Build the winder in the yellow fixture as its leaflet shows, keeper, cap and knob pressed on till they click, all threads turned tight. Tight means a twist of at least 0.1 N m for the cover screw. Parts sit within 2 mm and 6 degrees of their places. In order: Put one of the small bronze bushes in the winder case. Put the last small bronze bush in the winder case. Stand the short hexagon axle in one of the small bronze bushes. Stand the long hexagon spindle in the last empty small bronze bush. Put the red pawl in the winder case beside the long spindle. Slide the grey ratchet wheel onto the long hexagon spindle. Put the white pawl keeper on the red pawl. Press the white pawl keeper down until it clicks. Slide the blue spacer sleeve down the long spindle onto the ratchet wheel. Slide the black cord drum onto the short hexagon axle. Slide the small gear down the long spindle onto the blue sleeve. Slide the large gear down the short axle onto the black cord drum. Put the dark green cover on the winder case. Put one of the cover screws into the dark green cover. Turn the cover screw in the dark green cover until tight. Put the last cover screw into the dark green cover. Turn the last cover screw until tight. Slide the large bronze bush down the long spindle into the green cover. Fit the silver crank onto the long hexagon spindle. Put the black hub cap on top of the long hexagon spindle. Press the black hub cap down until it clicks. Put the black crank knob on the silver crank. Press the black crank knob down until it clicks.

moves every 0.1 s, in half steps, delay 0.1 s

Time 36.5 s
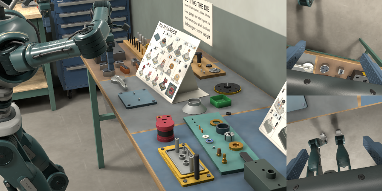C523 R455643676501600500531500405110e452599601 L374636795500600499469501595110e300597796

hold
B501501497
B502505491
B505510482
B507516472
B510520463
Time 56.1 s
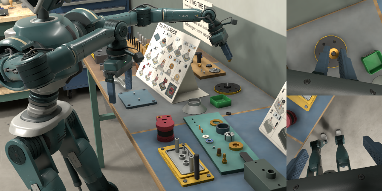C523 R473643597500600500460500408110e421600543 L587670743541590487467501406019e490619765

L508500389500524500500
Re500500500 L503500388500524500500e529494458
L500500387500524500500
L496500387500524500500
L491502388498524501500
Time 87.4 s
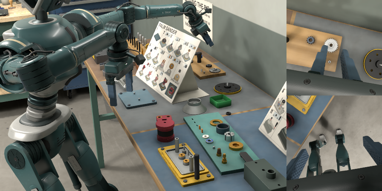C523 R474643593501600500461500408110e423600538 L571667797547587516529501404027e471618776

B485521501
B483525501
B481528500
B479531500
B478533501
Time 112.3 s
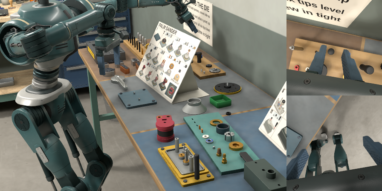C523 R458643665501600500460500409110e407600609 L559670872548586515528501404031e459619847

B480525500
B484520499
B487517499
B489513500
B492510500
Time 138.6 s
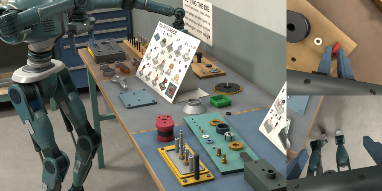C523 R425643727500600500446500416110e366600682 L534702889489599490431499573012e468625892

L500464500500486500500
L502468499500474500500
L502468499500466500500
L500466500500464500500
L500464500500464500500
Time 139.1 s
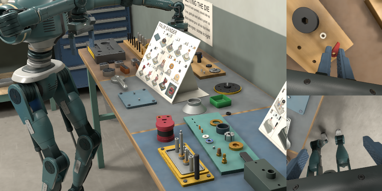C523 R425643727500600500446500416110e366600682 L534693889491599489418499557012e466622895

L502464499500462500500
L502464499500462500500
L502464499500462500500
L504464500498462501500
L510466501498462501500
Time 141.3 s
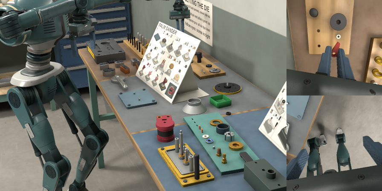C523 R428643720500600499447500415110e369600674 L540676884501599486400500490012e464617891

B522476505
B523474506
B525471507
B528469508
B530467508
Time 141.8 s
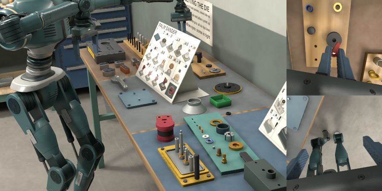C523 R433643701500600499449500414110e377600652 L542676868502599486401500488012e466617871

B531466508
B532465508
B533464509
B534462509
B535462509
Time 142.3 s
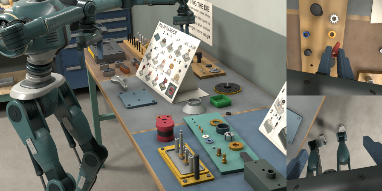C523 R442643678500600500452500412110e387600626 L544676848502599486401500485012e468617848

B535461509
B535461510
B535461510
B535462509
B534462509
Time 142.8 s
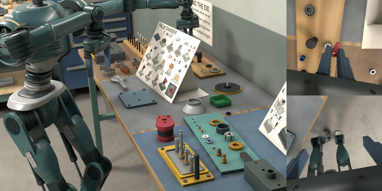C523 R451643655500600500455500411110e396600604 L548676829503599486402500481012e471617829

B534463509
B533464509
B532465508
B530466508
B529468508
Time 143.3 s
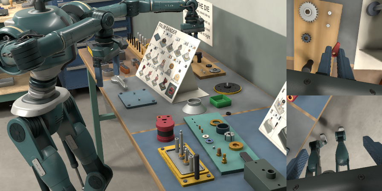C523 R461643631500600500458500409110e408600579 L552676808503599486402500478012e476617806

B527470508
B526471507
B523474506
B521476505
B519479505
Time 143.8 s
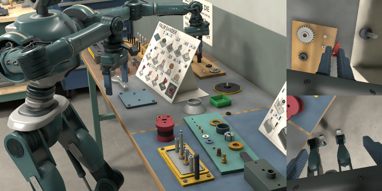C523 R470643612500600500460500408110e418600558 L556676791503599486403500476012e479617787

B517481505
B515484504
B512487503
B509490502
B506493502
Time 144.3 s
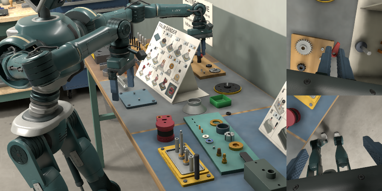C523 R475643601500600500462500408110e424600546 L558676782504599486403500474012e482617776

B503496501
hold
hold
hold
hold
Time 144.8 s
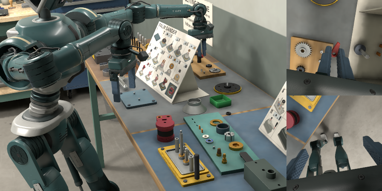C523 R476643599501600500462500407110e426600544 L559676780504599486404500474012e483617774

hold
L512498481
L526498460
L538498437500498500500
L547500420
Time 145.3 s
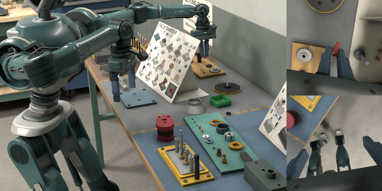C523 R476643599501600500462500407110e426600544 L564676772504599486404500473012e487617770

L548500410500498500500
L546498407
L542498404500498500500
L537500400
L532500399501496497500
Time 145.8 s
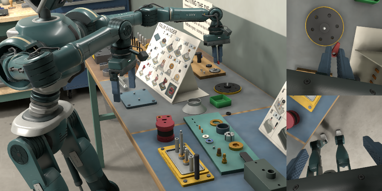C523 R476643599501600500462500407110e426600544 L575676749504599486404500472012e496617757

L529500401
L525500398500498500500
L519500397
L515500397500498500500
L510500397499496498500
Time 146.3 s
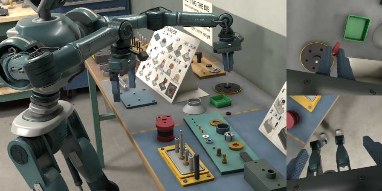C523 R476643599500600500462500407110e426600544 L582676721505599486405500470012e504617741

L504500394
L498500395500498500500
L493500396500496500500
L491500395
L484500396500498500500
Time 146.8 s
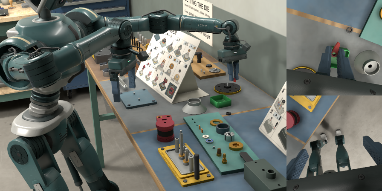C523 R476643599500600500462500407110e426600544 L582676692506599486406501466012e508617727

L479500399500498500500
L475500399500498500500
L470500400498498501500
Re500502500 L466500400498496501500e499490457
L461500403
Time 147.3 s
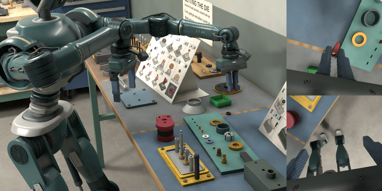C523 R476643599500600500462500407110e426600544 L574676661506599486407500464012e508616710

L456498407500498500500
L452498408499498498500
L447500408499498498500
L443500413500498500500
L440502415500498500500
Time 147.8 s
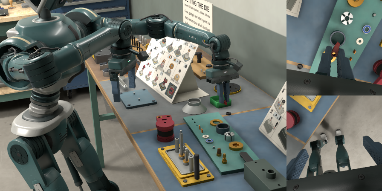C523 R476643599500600500462500407110e426600544 L562676638507599486407501462012e507615702

L437504418500496500500
L432506421
L429508423
L426512427498498501500
L424518431
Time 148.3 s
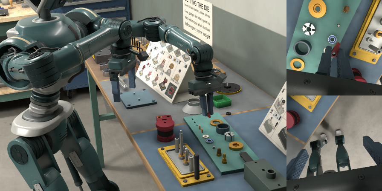C523 R476643599500600500462500407110e426600544 L543677616507599486408501460012e504615691

L422528436500498500500
L424538444
L438550457500498500500
L457558469
L477554483
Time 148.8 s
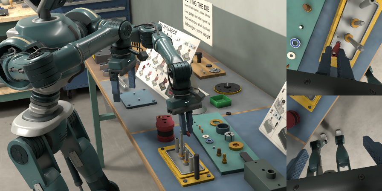C523 R476643599501600500462500407110e426600544 L523689600507599486409500458012e499620679

L493540495
L499520498
hold
hold
hold
L501500502500494500500
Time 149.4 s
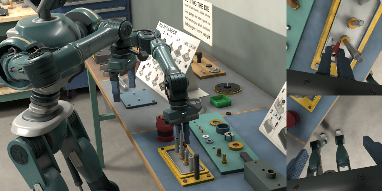C523 R476643599501600500462500407110e426600544 L522695600507599486409500458012e498623678

L503504501500492500500
L503510501500494500500
L500514500
L500510500
hold
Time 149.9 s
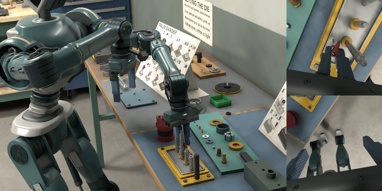C523 R476643599500600500462500407110e426600544 L522697600507599486411500454012e498624678

hold
hold
L500508500
L500514500
L500516500
L500512500
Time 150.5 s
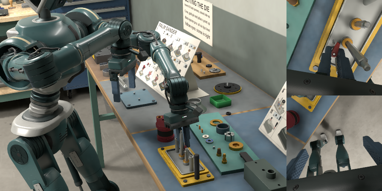C523 R476643599500600500462500407110e426600544 L523699600507599486411500454012e497626677

hold
hold
hold
L500500500501500502510
L500500500501500502505
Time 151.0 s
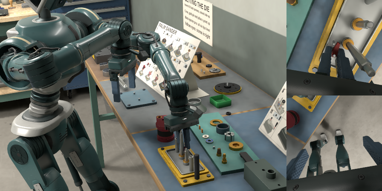C523 R476643599501600500462500407110e426600544 L523700600507599486411500454013e497626677

L500500500500500500500
hold
L501488502
L503468501
L513446506497496499500
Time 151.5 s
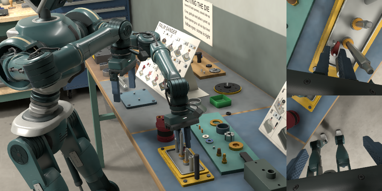C523 R476643599500600500462500407110e426600544 L523698600507599486411500454017e497626677

L530430520496494498500
L546428536496492498528
L559438547496492498500
L569452557496490498500
L573464564496490498500
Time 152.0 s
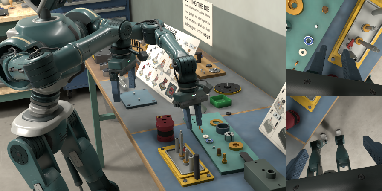C523 R476643599501600500462500407110e426600544 L536680610511598483415501448040e503615689

L572472569496490498500
L572478574496490498500
L569484576495490496500
L568488579494490497500
L565492581495490496500
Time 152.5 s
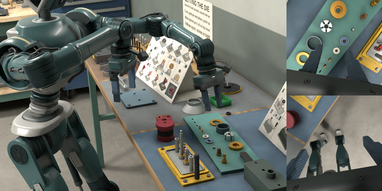C523 R476643599501600500462500407110e426600544 L554675628515597481420501441045e507613702

L560494585496490498500e505492557
L557494587495488496500
L556494590495488496500
L549498590495490496500
L548498592495490496500
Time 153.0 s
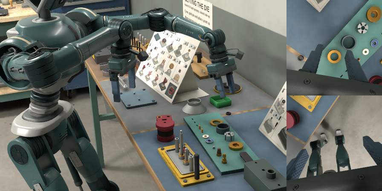C523 R476643599501600500462500407110e426600544 L570673652520595478426500433045e508613718

L545498594497488495500
L541498596497488495500
L536498599497490495500
L532498599495490496500
L530498600495488496500
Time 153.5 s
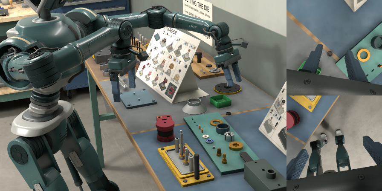C523 R476643599501600500462500407110e426600544 L582672681527593477434501425045e505614738

L527500600497488495500
L522500603497490495500
L517500603497490495500
L513498603497490495500
L510498602498490497500
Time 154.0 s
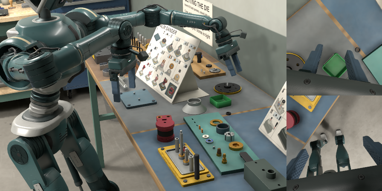C523 R476643599501600500462500407110e426600544 L587672709534591477442501418045e499616752

L507500604498490497500
L501500603497490495500
Re500500500 L499500599497492495500e471498542
L497500587498494497500
L495498572499494498500
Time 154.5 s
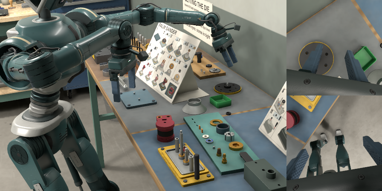C523 R476643599501600500462500407110e426600544 L588672734539589478448501414045e493617762

L495500551499496498500
L497500532
L498500513
L499500503
hold
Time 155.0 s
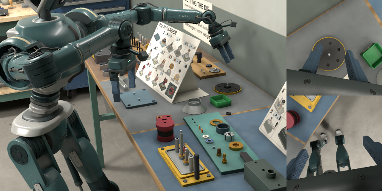C523 R476643599501600500462500407110e426600544 L587672744541589478451501413045e490617767

hold
B499501500
B497504499
B494507497
B490511496
B487515495
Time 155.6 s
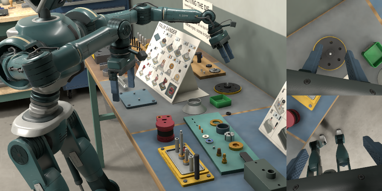C523 R475643601500600500462500408110e425600546 L586672746541589478450501413045e490617768

B485518494
B482521493
B479525492
B476528491
B474530490
